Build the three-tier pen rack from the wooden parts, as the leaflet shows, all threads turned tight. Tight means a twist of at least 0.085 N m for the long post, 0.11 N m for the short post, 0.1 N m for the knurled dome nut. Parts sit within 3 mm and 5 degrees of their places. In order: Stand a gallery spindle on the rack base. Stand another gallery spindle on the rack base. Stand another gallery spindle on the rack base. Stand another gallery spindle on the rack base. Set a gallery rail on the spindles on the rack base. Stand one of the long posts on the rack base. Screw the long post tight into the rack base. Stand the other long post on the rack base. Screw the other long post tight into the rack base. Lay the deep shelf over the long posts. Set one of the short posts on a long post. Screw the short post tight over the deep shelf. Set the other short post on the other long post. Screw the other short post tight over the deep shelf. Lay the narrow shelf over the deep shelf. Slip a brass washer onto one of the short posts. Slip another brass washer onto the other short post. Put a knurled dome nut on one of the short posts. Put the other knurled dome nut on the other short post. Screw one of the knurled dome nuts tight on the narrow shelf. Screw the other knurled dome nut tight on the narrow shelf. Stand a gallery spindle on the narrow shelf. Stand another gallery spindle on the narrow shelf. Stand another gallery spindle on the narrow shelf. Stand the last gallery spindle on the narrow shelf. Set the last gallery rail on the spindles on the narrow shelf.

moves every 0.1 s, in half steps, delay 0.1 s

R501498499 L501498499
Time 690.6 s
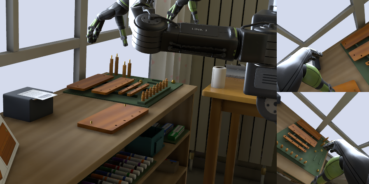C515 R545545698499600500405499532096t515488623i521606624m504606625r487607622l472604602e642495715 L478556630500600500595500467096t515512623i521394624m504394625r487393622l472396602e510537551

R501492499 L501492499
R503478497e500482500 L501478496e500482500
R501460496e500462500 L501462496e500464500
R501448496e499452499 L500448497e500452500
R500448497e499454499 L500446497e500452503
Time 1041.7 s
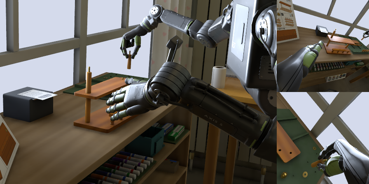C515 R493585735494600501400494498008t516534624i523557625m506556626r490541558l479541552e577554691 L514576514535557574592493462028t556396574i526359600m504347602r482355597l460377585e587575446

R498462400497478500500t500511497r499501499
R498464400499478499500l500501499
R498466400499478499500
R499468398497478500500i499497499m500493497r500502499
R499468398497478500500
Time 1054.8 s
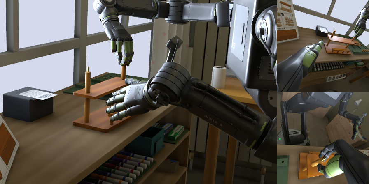C515 R490573629504600495555494417013t515533624i524564625m506558625r490541566l478539559e538532680 L514576513535557574592493462028t556396574i526359600m504347602r482355597l460377585e587575446

Rt500503501m500495500
Rm500501500
Rt500503500
Rt500505500
Rt500502500m500499500
Rt500504499i500498500m500496499r500500499
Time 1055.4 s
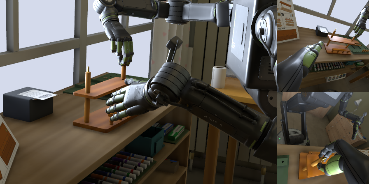C515 R490573629504600495555494417009t515537625i524564625m506557626r490541566l478539559e538532680 L514576513535557574592493462028t556396574i526359600m504347602r482355597l460377585e587575446

Rt500506497i500496499m500495498r500500497l501500497
Rt501507497
Rt501508497r500500497
Ri499497499r500500497l501501497
hold
R504496501500508500500i499496499r500500497
R506498503501546501500t501508498r500500497l500500498
R506498503501586501500l500500498e580490553
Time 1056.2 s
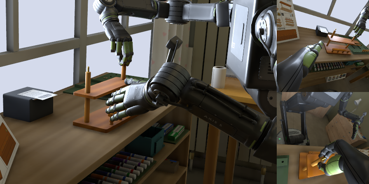C515 R490573629503600495543494410006t515538624i524563625m506555624r490540560l479540554e542532683 L514576513535557575592493462028t556396574i526359600m504347602r482355597l460377585e587575446

R507498504500606503500t501509498r500501497l500500498
R507498504499610501500t502510497i499495499m500497499l500501498
R509498503499604501500r500501498
R507500501499598501500t503510497i499493498m500496499r500501498l500501499
R507500499500590500500l500501499
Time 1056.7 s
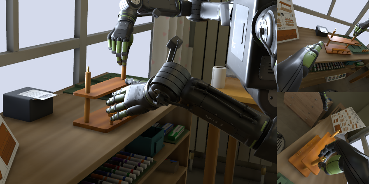C515 R491573630497600495452494413005t514539624i524563625m506555625r490542557l478541551e565529694 L514576513535557574592493462028t556396574i526359600m504347602r482355597l460377585e587575446

R507500499500584500500
R506500497501582501500
R506500497501580501500
R504500496500580500500
R504500496500582500500
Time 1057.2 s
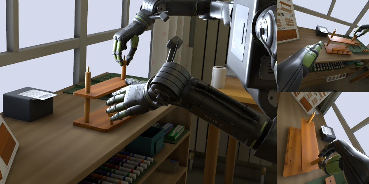C515 R492573630495600498408495462005t515539624i524563625m507555625r490542556l478542551e569528695 L514576513535557574592493462028t556396574i526359600m504347602r482355597l460377585e587575446

R503500494501592501500
R503500494503604503500e399512466
R501498493501612501500
R501498493501606501500t502507498i499494499m500498499r500501500
R500498494504566501500t501502500i500498500m500499500
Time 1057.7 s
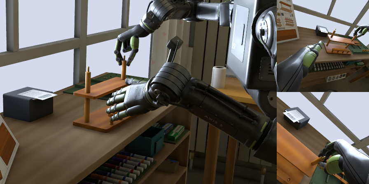C515 R493573629495600502418495557005t515539624i524563625m506554625r490542556l478542551e545532685 L514576513535557574592493462028t556396574i526359600m504347602r482355597l460377585e586575446

R500498497503516500500t500499500i500501500m500501500r500499500
R500498500500460500500t500497500i500504500m500504500r500499500
R499500501499416499500t500495500i500506500m500506500
R500498503500398500500t500489499i499509499m500513500r500499504l500499503
R500498503500396500500t500491500i499505500m500514501
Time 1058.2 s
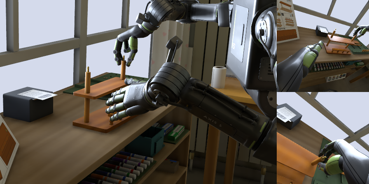C515 R492573629495600502405495529013t514535624i524568626m506557624r490542556l478541551e557531691 L514576513535557574592493462028t556396574i526359600m504347602r482355597l460377585e586575446

R499498501500404500500i499500500m500512501r500499507l501498506
R499498501497414500500i500495500m500504500l500499503
R499498501497420500500i500495500m500498500r500500504e535488510
R497496503497422500500m500496500l500500502
R497496503497422500500r500500502
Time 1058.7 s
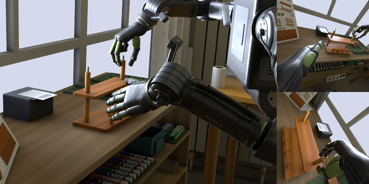C515 R492573629495600498414495450026t514527624i524567625m506569625r490540564l478540556e570528695 L514576513535557575592493462028t556396574i526359600m504347602r482355597l460377585e587575446

R496498501497420500500
R497498500499414501500l500500502
R497498500500410500500
R497498500500404500500e423512472
R499498499500396500500l501500501
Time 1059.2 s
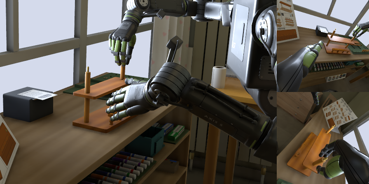C515 R491573630499600494483494402025t514527624i523567625m506567625r490540566l478539559e558531691 L514576514535557574592493462028t556396574i526359600m504347602r482355597l460377585e587575446

R499498499500390500500
R499498499499390499500e400504442
R499498499501420499500
R501496499503464500500
hold
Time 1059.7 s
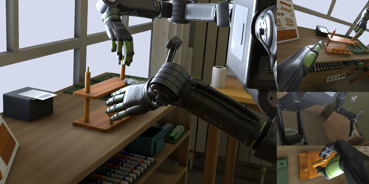C515 R490573630503600494555494416025t514527624i523567625m506567625r490540566l479539560e539532681 L514576513535557574592493462028t556396574i526359600m504347602r482355597l460377585e587575446

hold
hold
hold
R497500500
R497500500t501505500i500495500m500495500
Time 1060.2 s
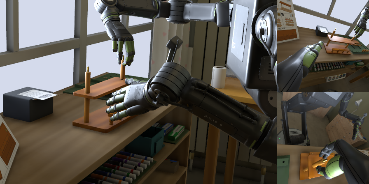C515 R490573630503600495555494417025t514527624i523567625m506567625r490540566l479539560e539532680 L514576513535557574592493462028t556396574i526359600m504347602r482355597l460377585e587575446

hold
Rt500505500i500494500m500495500
Rt500504500i500494500m500495500
Rt500504500i500494500m500499500
Rt500504500i500494500
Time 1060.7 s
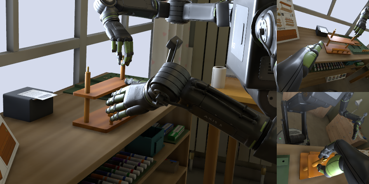C515 R490573630503600495555494417012t515534624i524559626m506561626r490540566l479539560e539532680 L514576513535557574592493462028t556396574i526359600m504347602r482355597l460377585e587575446

Rt500504500i500500499m500501499
Rt500501500i500497499m500498500
Rt500505498i499495498m500496499l500500499
Rt501508497i498491498m500493498r500500497l500500497
R501498501500508500500t501507498i498493498m500495498
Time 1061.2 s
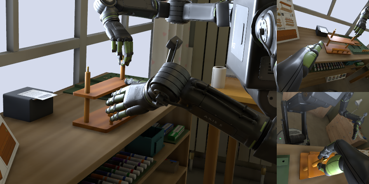C515 R490573630503600495555494417009t515536624i524558626m506561626r490540565l479539559e539532680 L514576513535557574592493462028t556396574i526359600m504347602r482355597l460377585e587575446

R503498503500546500500t501507498i499494498
R506498503500586500500r500500497l501500498
R509500503501606501500t501508497l501501498
R509500503501610501500t502509497m499495498r500500497l501501498
R506498503499606501500t502509497m499493497r499500497l500500498
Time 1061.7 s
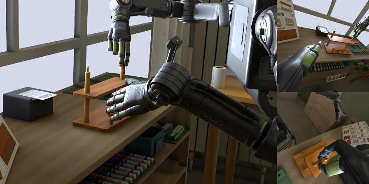C515 R491573630500600495486495401007t514537624i524556625m506562626r491540561l479540555e557531691 L514576513535557575592493462028t556396574i526359600m504347602r482355597l460377585e587575446

R504498501499598501500t503509497i498495498l500500498
R506500500499590501500r500501497l500500498
R504500499501582501500r500501498l500501498
R504500499501578501500i499494498
R504500499501578501500
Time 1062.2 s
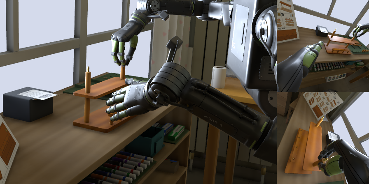C515 R491573629495600497415494447007t515537623i524557625m506561625r490541557l479541552e570528695 L514576513535557575592493462028t556396574i526359600m504347602r482355597l460377585e587575446

R504500499500580500500r500501499l500501499e484492499
R503498497500582500500
R504498496501590501500e436516479
R503498494501600501500r499502499
R500498494501608501500e381520447
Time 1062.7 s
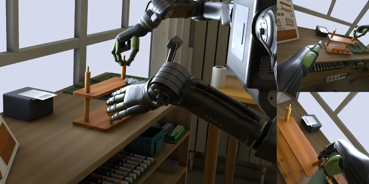C515 R492573629495600500404495527006t515537623i524556625m506561625r490543556l478542551e558531691 L514576514535557574592493462028t556396574i526359600m504347602r482355597l460377585e587575446

R500498494503608500500t502507498i499495498
R500496494504576501500t501503499i499498499m500498499r500499500e410502446
R501496496503528500500t500499500i500501500m500501500
R501498501501470499500t500498500i500504500m500503500
R501500504501422499500t500496500i500505500m500505500
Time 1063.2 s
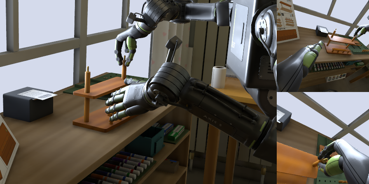C515 R491573628495600503418494557010t514535624i524557625m506563626r490542556l478542551e543531684 L514576513535557575592493462028t556396574i526359600m504347602r482355597l460377585e587575446

R501498504500400500500t501492500i500509500m500506499r500500502l500499503
R500498506499396499500t501492500m500503500r500499506
R500498506499402499500r500499505l501498506
R499498504497412500500t500498500l500499503
R499496501496418501500t500500501r500498503l500500503
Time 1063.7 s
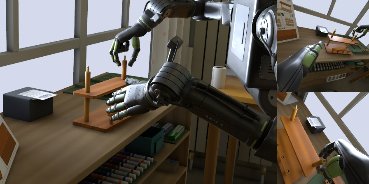C515 R491573629496600499404496473025t515527624i524566625m506567625r490541561l478540556e567528694 L514576513535557575592493462028t556396574i526359600m504347602r482355597l460377585e587575446

R497496503496420501500r500498503l500500502
R497498503499422501500r500499503
R497498503499422501500
R497496500497418500500r500501501l501500501
R497496500497414500500m501500500r500501501e448504485
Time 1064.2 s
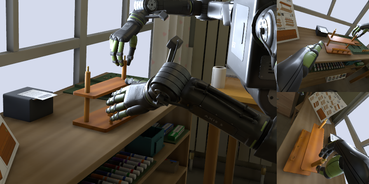C515 R491573630497600495447494416024t515527625i524566625m506567625r490539565l478540558e566529694 L514576514535557574592493462028t556396574i526359600m504347602r482355597l460377585e587575446

R497498500500406500500r500501501
R497498500500398500500l500499501
R499498499499392499500r500500501
R499498499500388500500
R500498500500408500500t500506500i500496500m500495500e422502448
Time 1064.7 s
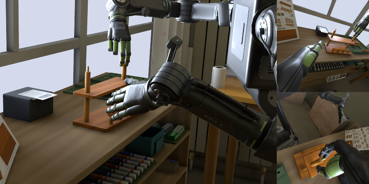C515 R490573630502600494537494407024t515527625i524566625m507567625r490540566l478539560e544532684 L514576514535557574592493462028t556396574i526359600m504347602r482355597l460377585e587575446

R500498500501452499500
Rt500506500i500496500m500495500
R504498501t500505500i499501500m500495500
Rt500505500m500495500
Rt500505500m500495500
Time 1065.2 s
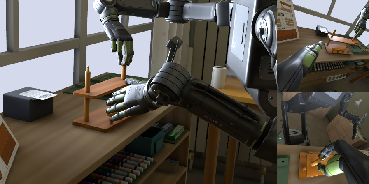C515 R490573630504600495555494417012t515535625i523565625m507559626r490540566l478539560e538532680 L514576513535557574592493462028t556396574i526359600m504347602r482355597l460377585e587575446

Rt500505500m500494500
Rm500499500
Rt500504498i500498499m499498498r500500499
Rt500506497i500496499m499498498r500500497l501500497
Rt500507497
R503498500500498500500t501507497i500496499r500500497
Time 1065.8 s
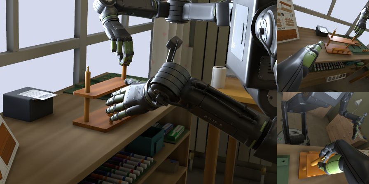C515 R490573630504600495555494417006t515539624i524565625m506555624r490540564l479539558e538532680 L514576513535557574592493462028t556396574i526359600m504347602r482355597l460377585e587575446

Rr500500497l501500497
hold
Rr500500497
Rr500500497l500500498
Ri499496499
R504496499
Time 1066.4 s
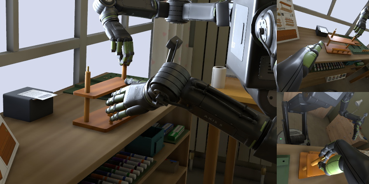C515 R490573630504600495556494417005t515539624i524564625m506554624r490539559l479539554e538532680 L514576513535557574592493462028t556396574i526359600m504347602r482355597l460377585e587575446

Rr500501499l500501499
hold
R503496500t500503499i500497499m500501500r500502499
Rt500504499m501500500l500501500
Rt500503499i500498499
Rt500501500i500499500m500499500
Rt500499500i500501500m499501500r500499500l500499500
Rt500497500i500503500m500503500
Rt500495500i500505500m500505500
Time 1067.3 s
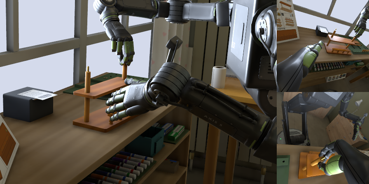C515 R490573630504600495556494417008t515537624i524565625m506555624r491541558l478540553e538532680 L514576513535557574592493462028t556396574i526359600m504347602r482355597l460377585e587575446

Rt500490500i500507500m500511501r500500503l500500502
Ri500502500m500510501r500500504
Ri500497500r500499504l501499505
Rt500497500r500498503
R507498501m500501500r499500502l501499504
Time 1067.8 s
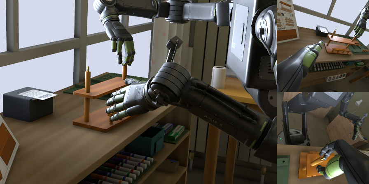C515 R490573630504600495556494417025t515527624i524568625m506567625r491539562l479539557e538532680 L514576513535557574592493462028t556396574i526359600m504347602r482355597l460377585e587575446

R511498503t500504500i500497500m500496500r499501504
R511498503i500496500
Rm500495500
Rt500503500i500496500m500495500
Rt500503500i500496500m500495500
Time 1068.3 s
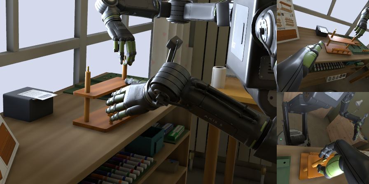C515 R492573630504600495556494417017t515531624i524563625m506562625r490540566l479539559e540532681 L514576513535557574592493462028t556396574i526359600m504347602r482355597l460377585e587575446

Ri500496500m500495500
Rt500503500i500496500m500501499
Rt500503500i500496500m500502499
Rt500499500i500496500
Rt500501500i499499500m500497500
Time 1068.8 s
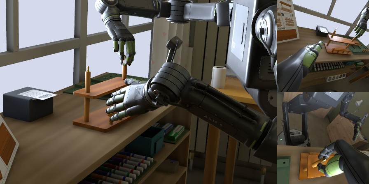C515 R492573630504600495556494417011t515534624i524559626m506561625r490540566l479539559e539532681 L514576513535557574592493462028t556396574i526359600m504347602r482355597l460377585e587575446

Rt501506498i499498499m500495499r500500498l500501499
Rt501504499i499499499r500500497l500500497
R501498501499506501500t500504499
R504498501499542501500t500504499i499498499r500500497l501500497
R506498503501584501500t500505499i499497499m500496499r500500497
R507498501501606501500t501506498l501501498
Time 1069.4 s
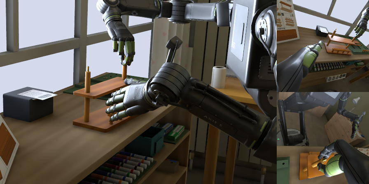C515 R492573630502600494538494408009t515535624i524558625m506560625r490540562l479539556e547532686 L514576513535557575592493462028t556396574i526359600m504347602r482355597l460377585e587575446

R507500501500610500500t501507498i499496499m500495498r500500497l500501498
R506500500499604501500t502508498m500494498l500500498
R507500499499596501500i499495498m499493497r500501497l500500498
R507500499500588500500l500501498
R504500499500582500500r500501498
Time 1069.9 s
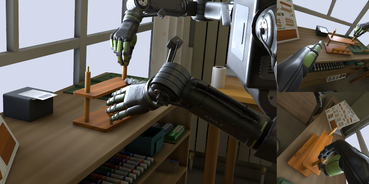C515 R493573630497600495448494415008t514536624i523558625m506560625r490540558l479540553e569529695 L514576513535557575592493462028t556396574i526359600m504347602r482355597l460377585e587575446

R504500499501580501500r500501498
R504500496501578501500l500501499
R504500496500580500500e487496499
R503500497500580500500i499496499r500502499
R501500496501590501500
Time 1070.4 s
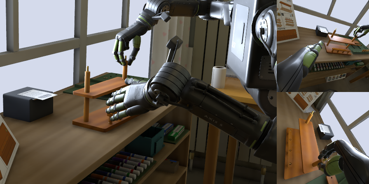C515 R493573629495600498404494471007t515536624i523558625m505560625r490542556l478542551e568528695 L514576513535557574592493462028t556396574i526359600m504347602r482355597l460377585e587574446

R500500494501604501500
R500500494501610501500
R499498493501610501500t501506498m500494498e368512429
R499498496503580500500t500503499i500498499m500497499
Rt500499500i500501500m500501500
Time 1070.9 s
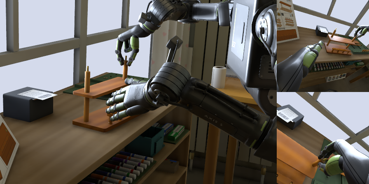C515 R493573629495600503420494559008t514536624i523558625m505560625r490543556l478542551e542532683 L514576514535557574592493462028t556396574i526359600m504347602r482355597l460377585e587575446

R503498500501476499500t501498500i500503500m500503500
R503500503500424500500t501496500i500505500m500504500
R503498506500400500500t501493500i500507500m500506499r500499502l500499501
R503498506500396500500m501504500r500498506l501498505
R501498504499402499500r500498504l500499504
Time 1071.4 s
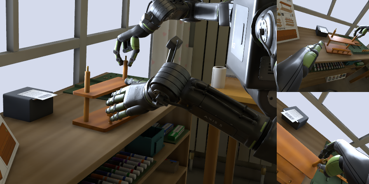C515 R493573629495600502401494516019t515530624i523564625m505566625r490543557l478541551e560530692 L514576513535557574592493462028t556396574i526359600m504347602r482355597l460377585e587575446

R499498504497412500500t500498500r500497504l500499503
R499498504497418500500r500498504l500500502
R499498504497420500500
R497496503497422500500
R497496503499424501500r500500502l500500502e484496499
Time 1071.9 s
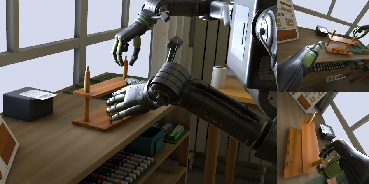C515 R493573630496600497424495436024t515528624i523566625m506567625r490539564l478540556e571528695 L514576513535557575592493462028t556396574i526359600m504347602r482355597l460377585e587575446

R499498501499420501500r500501501
R499498501497414500500r500501501
R497498500499406499500r500501501l501499502
R497498500500398500500l501500501
R499498499500390500500l501500501e405508457
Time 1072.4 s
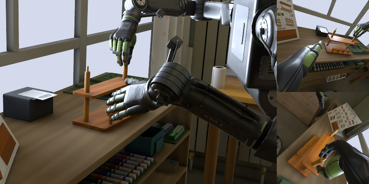C515 R492573630500600494495494400024t515528624i523566625m506567625r490540566l479539559e556530691 L514576514535557574592493462028t556396574i526359600m504347602r482355597l460377585e587575446

R499498499499388499500
R499496499500404500500
R501498499500446500500
hold
R504498501
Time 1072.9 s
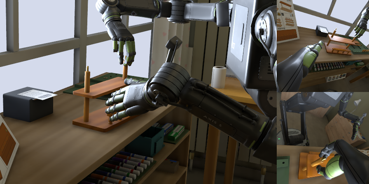C515 R491573630503600494556493418024t515528624i523566625m506567625r490540566l479539559e540532681 L514576513535557575592493462028t556396574i526359600m504347602r482355597l460377585e587575446

hold
hold
hold
R500500500
hold
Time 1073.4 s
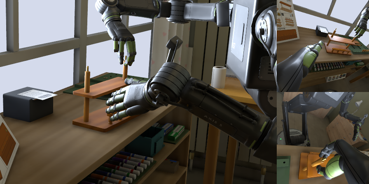C515 R491573630503600495556494417024t515528624i523566625m506567625r490540566l479539559e540532681 L514576513535557574592493462028t556396574i526359600m504347602r482355597l460377585e587575446

hold
hold
R504498501
R506496500t500503501i500497501m500495500
hold
R503498500t500504500i500496500m500495500
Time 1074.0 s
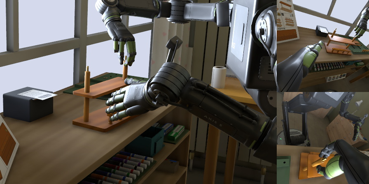C515 R492573630503600495556494417019t515529625i523564626m506563626r490540566l479539559e540532681 L514576513535557574592493462028t556396574i526359600m504347602r482355597l460377585e587575446

Rt500506500i500493500m500495500
Rm500495500
Rt500505500i500496500m500497500
Rt500505500i500500499m500500499
Rt500504499i500495499m500497499
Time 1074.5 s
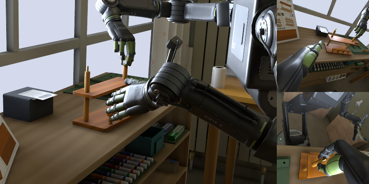C515 R492573630503600495556494417010t515535625i524560626m506560626r490540566l479539559e540532681 L514576513535557575592493462028t556396574i526359600m504347602r482355597l460377585e587575446

Rt500507497i499493498m500495498r500500498l500500499
Rt501511496i498490497m499492497r500500497l500500497
R503498500500508500500
R504498501501546501500r500500497
R506498503501586501500i499493498m500495498r500500497l501500498
R507498501500606500500l501501498e598486554
